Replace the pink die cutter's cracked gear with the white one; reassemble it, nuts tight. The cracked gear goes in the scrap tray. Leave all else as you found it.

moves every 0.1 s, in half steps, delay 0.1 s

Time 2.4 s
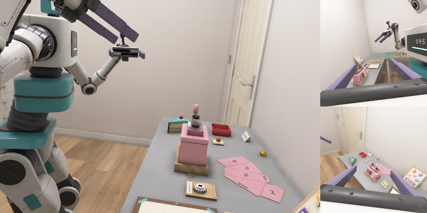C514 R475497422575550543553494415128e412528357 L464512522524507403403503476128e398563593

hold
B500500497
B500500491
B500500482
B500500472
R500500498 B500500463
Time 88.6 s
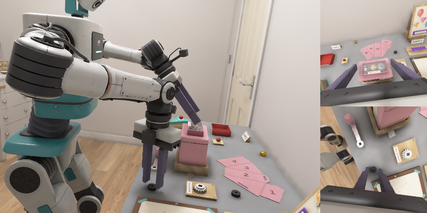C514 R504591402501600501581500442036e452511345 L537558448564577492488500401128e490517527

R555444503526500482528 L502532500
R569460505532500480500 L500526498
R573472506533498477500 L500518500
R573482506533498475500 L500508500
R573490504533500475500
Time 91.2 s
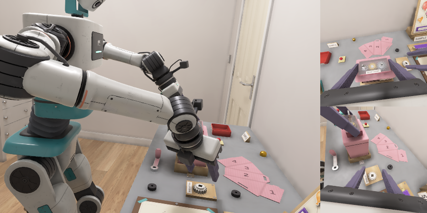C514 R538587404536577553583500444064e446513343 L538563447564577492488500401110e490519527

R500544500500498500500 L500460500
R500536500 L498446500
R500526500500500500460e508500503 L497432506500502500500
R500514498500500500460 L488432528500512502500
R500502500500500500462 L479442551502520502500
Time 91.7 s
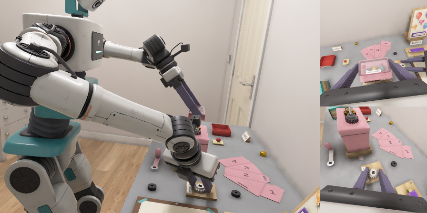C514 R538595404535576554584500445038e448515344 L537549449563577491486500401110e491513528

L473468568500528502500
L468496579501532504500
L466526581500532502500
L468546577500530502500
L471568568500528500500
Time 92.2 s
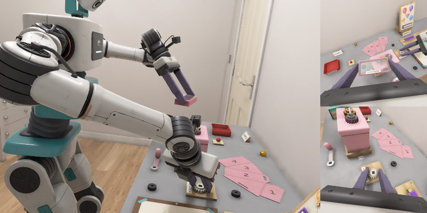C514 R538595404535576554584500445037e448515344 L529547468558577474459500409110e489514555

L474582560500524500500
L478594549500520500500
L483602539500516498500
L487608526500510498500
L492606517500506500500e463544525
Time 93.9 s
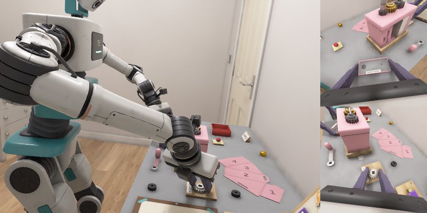C514 R538595404535576554584500445037e448515344 L522597484551577461440500420118e466540582

hold
hold
hold
L500486500
L500468498
L503444496500502500500
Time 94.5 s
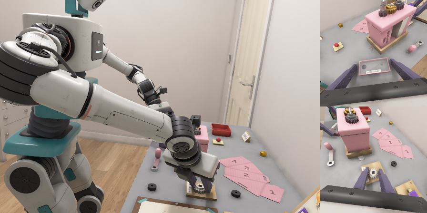C514 R538595404535576554584500445037e448515344 L522593484551577461440500420128e467539582

L505424489502506502500e526456499
L511412474504516503500e539440491
L517410459504528503460
L519418449505534505460
L521422443504538503460
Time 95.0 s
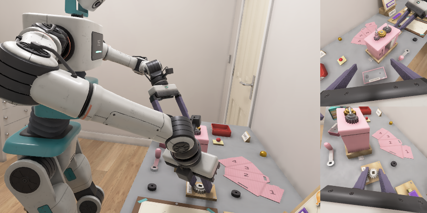C514 R538595404535576554584500445037e448515344 L525573477543579456428501431128e474527580

L522430441503540504460
L524436438500542502460
L524442436498544500476
L524448436498544500500
L522458439496542499500
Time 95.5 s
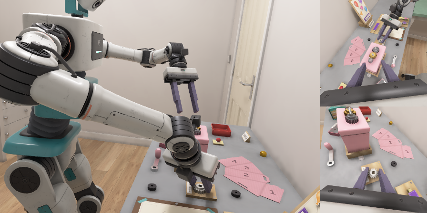C514 R538595404535576554584500445037e448515344 L532553459518580443405499468058e487514563

L523472443492540497500
L520494453492532497500
L513514464494522497500
L508522481498512498500
L505520493498504498500
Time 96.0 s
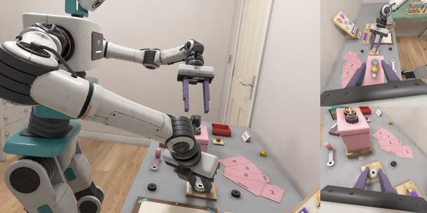C514 R538595404535576554584500445037e448515344 L536552447503577436400499494058e490516549

L502512500
hold
hold
hold
L500516500
L500532500
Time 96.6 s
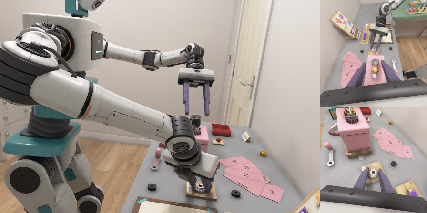C514 R538595404535576554584500445037e448515344 L536554447504576435400500494058e489518550

L500544500
L502546500
L502538500
L500526500
hold
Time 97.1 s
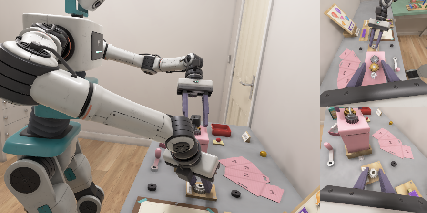C514 R538595404535576554584500445037e448515344 L536564447504576435400500494058e488522550

L500504500
hold
L500500500502502500460
L500500500502502500460
L500500500500500500460
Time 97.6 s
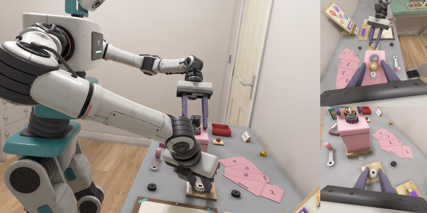C514 R538595404535576554584500445037e448515344 L536566447503577436400500495058e488523550

L500500500
L502500500500500500460
L500500498500500500462
hold
hold
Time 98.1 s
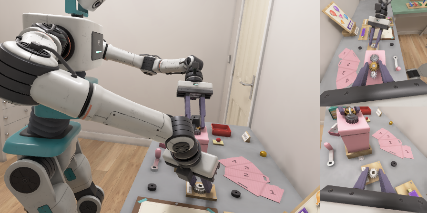C514 R538595404535576554584500445037e448515344 L536566447504577436400500495037e488523549

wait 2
R500490500 L500488500
R500472500 L500474500
R502442502 L500458500
R501418506 L500448502
R500398518500496500500 L508446513502494502500
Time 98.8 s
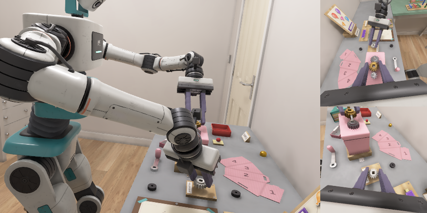C514 R538588404536576554583500445037e447513343 L536560447504577436400500495037e489520550

R499390534500494500500 L518456530504486503500
R499394553500490502500 L533476552509478505500
R499404571500488502500 L544494573511470507500
R499420587500486500500 L549508584511464505500
R497434599500484500500 L550514586511462505500
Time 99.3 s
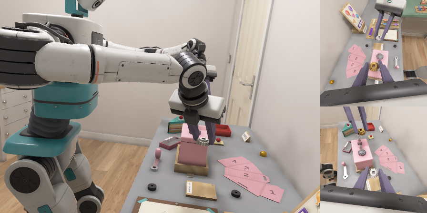C514 R538558418531577556588500452037e452508345 L544551460513581443403497475037e489512557

R498452607500482500500e567488532 L550518586510462503500
R499470611502482500500 L552522586510462501500
R498496605502484500500 L550526586508462501500
R498518591502486500500 L549526584506462499500
R499540555 L549530582504462497500
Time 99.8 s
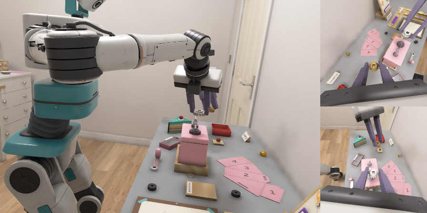C514 R537549444522577560594500465037e467507353 L556556482528586456417499445037e486511565

R501552520502496500500 L549530582504462497500
R499542504 L549530584501462496500
R500526500 L547532585501462494500
R500512500 L547534585499462494500
L549536582497462492500
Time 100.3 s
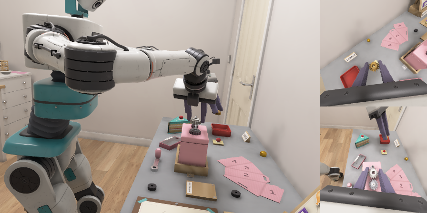C514 R537560452519576562595501469037e471511357 L571566508545585473445502416037e482514573

L547538581497464490500
L545538581497464490500
L544538575497466490500
L539538567496470488500
L531536554497478490500
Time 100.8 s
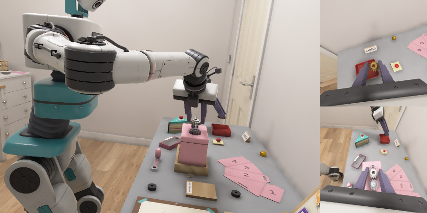C514 R537560452519576561595501469037e471511357 L584576530559580487476502403037e479520576

L522532542497484492500
L513526522497490496500
L508518511500494498500
L502508502
L500502502
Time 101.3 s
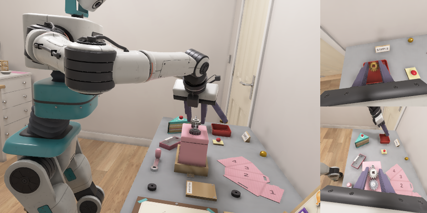C514 R537560452519576561595501469037e471511357 L588584538564577493488501401037e479524576

hold
hold
R500506498 L498510500
R500512498 L498520500
R500514500 L498536500
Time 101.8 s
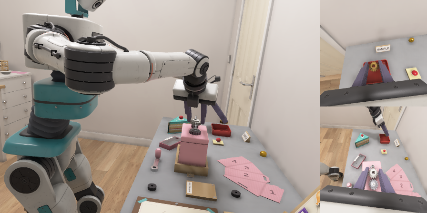C514 R537561452519576561595501469037e471512357 L588585538564577493488501401037e478524575

R500512500 L500544500
L500540498
L500530498
L500522500
L500514502500500500511
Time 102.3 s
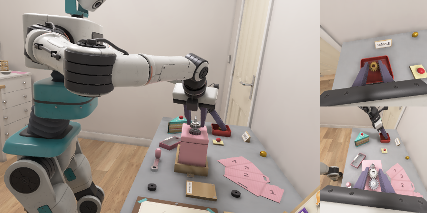C514 R537563452519576561595501469037e471512357 L588594538564577493488501401037e478528574

L500506500
hold
hold
hold
hold
R500506500 L500488500
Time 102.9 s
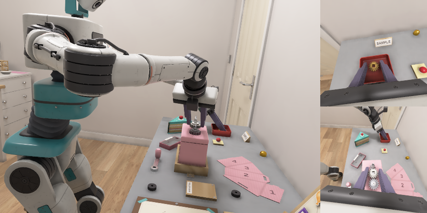C514 R537563452519576561595501469037e471512357 L588596538564577493488501401048e478529573

R500514500 L500472500
R500516500 L500452500
R500512500 L493438495
R500506500 L473434477500506500500e493468527
L450440460500512502500e486470534
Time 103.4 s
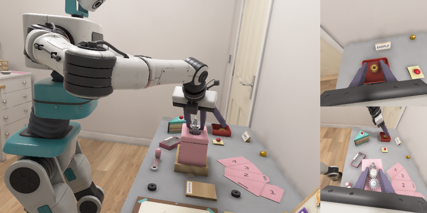C514 R537565452519576562595501469037e471513357 L587585537564577493487501401048e477523578

L432456446501516504500e482478535
L421468436501518504540e480484533
L414478429498520502540
L412484427498520502540
L412492427500520502540
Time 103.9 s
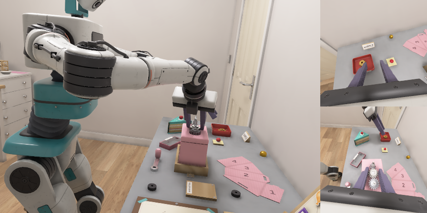C514 R537565452520576562595500469037e471513357 L566574520561578483471501404071e472520586

L412496427500520502540
L412502427498522502527
L412506429498522502500
L412512429498520500500e500506498
L414516429498520500500e503512492
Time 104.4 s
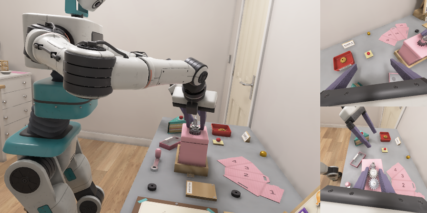C514 R537565452520576562595500469037e471513357 L542574501556578471453501412128e471522587

L423522436498518500500e503522490
L432530444498516500500e504526483
L448536458500512498500e500526488
L464536470500508498500
L480530483498506500500
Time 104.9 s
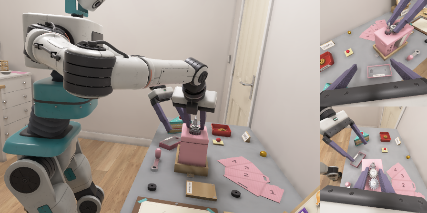C514 R537565452519576562595500469037e471513357 L524581486552577463441501419128e471528584

L493522495
L500512500
hold
hold
R500504500500500500513
hold
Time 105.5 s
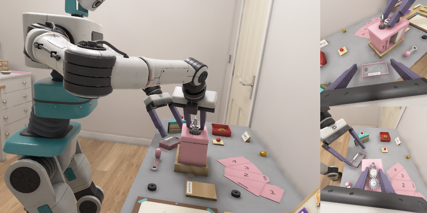C514 R537565452520576562595500469037e470513357 L522585484551576461440500420128e470530583

hold
hold
R500496502 L500502500
R500486500 L500514500
R500474500 L498530500
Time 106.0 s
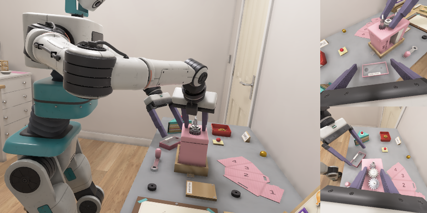C514 R537566452519576562595500469050e471513357 L522585484551576461440500420128e470530583

R497456496498502500500 L498540500
R490446487494502503500 L500544500
R475458465487504508500 L500536500
R460480445479508513492 L498524500500500500460
R452502430476512515500 L500512500500500500460
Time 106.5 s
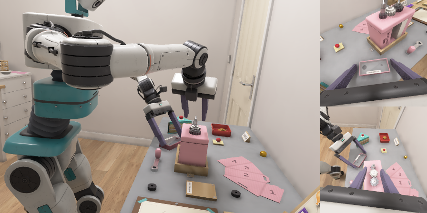C514 R534555448519580557595501467050e469508355 L522595484551576461440500420128e468535583

R448520424474512518500 L500504500500500500460
R447532422472512518500
R447538422472512516500 L500500500500500500460
R448542424472512516500 L500500500500500500490
R448548426472512514500 L500500500500500500490
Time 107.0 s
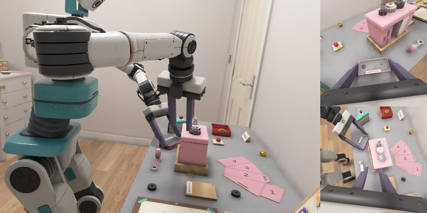C514 R520561427512593534589505456042e461505350 L522597484551576461440500420110e468536583

R450554428471512512500 L500500500500500500490
R453558432473512512500
R458560439477510511500e485500492
R465558448481510509500
R475552463485506506500
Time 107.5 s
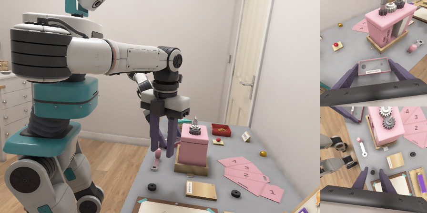C514 R507576408503600508583502445042e454506346 L522597484551576461440500420110e468536583

R483548476490504503500
R492536489494502501500
R496522497
R500510500
R500504500
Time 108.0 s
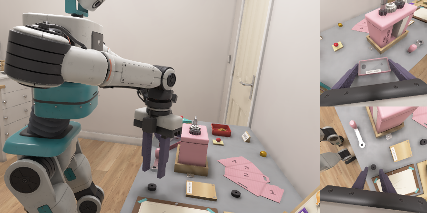C514 R503587402500600500581500442042e454508346 L522597484551576461440500420110e468536583

hold
hold
R500514500500500500494 L500488500e508486501
R500528500 L500470500e510480501
R500540500 L500446500e512472500
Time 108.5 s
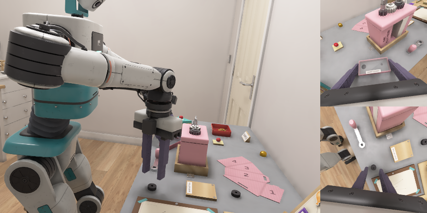C514 R503589402500600500581500442042e454509346 L522596484551576461440500420110e469535583

R500544500 L502422498
R500536500 L505402491502498500500
R500524500500500500464 L508388485502494502500
R500512500 L511388474500488502500e544442464
L515394464500486502500
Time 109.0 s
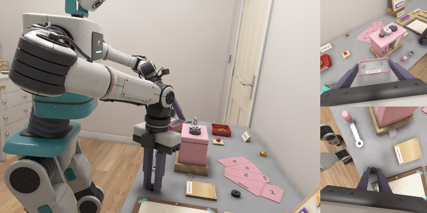C514 R503598402500600500581500442024e455511347 L523569482552577463443500418110e477521579

L522404453502482502500
L525414442500476502500
L529428432500472500500
L532444425500470500500
L536468421500468498500
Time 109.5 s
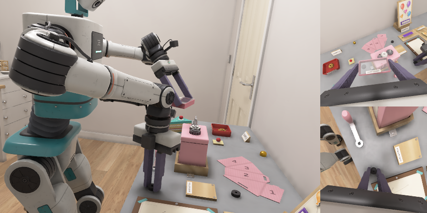C514 R503598402500600500581500442024e455511347 L529547468557578474459500409110e488510559

L536490421499468496500
L531520429497472494500
L525546444497478494500
L516560468497488496500
L508560487
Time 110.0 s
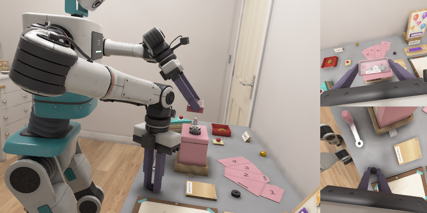C514 R503598402500600500581500442024e455511347 L537548449563577491486500401110e491507529

L504546499
L500528502
L500514500
hold
hold
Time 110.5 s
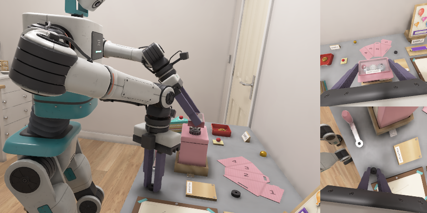C514 R503598402500600500581500442024e455511347 L538558447564576491488499401110e491513528

hold
L500508500
L500516500
L502518500
L502518500
L502516500
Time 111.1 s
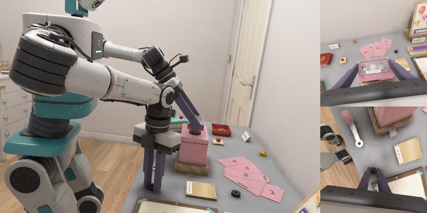C514 R503598402500600500581500442024e455511347 L538561447564576491487499401110e491514528

L500512500
L500506500
hold
hold
L502506500
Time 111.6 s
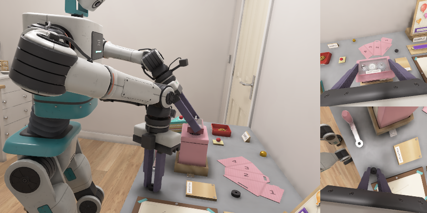C514 R503598402500600500581500442024e455511347 L538563447564576491487499401110e490515528

L502512500
L500514500
L500512500
hold
hold
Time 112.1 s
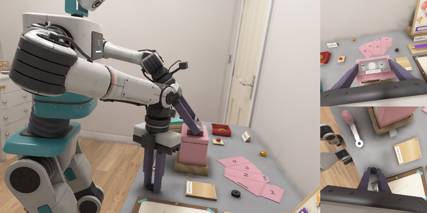C514 R503598402500600500581500442024e455511347 L538566448564576492487500401110e490516528

L502504498500500500518
hold
hold
hold
hold
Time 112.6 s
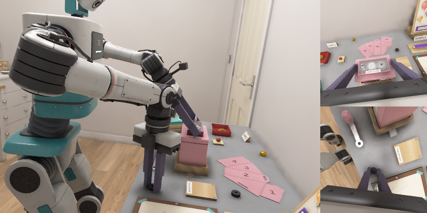C514 R503598402500600500581500442024e455511347 L538566447564576492487500401128e490517528

hold
L500494500
L500480500
L496466501500502502500
L488456504500506502500
R500500500 L473462508500518502500
